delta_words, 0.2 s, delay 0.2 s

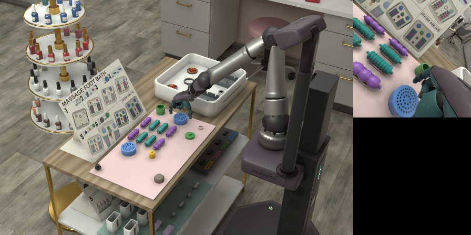R 20 1424 1931, 0 100 0, -92 0 40, 57, tips 15 -2 124, 15 96 126, 6 43 74, -10 40 66, -22 39 59. Base. Camera 1474, 0 60 80, 100 0 0

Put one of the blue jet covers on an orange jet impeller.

R right 1 down 19 near 1 close 1t500499499m500500500r500500500l500500500 B500500500
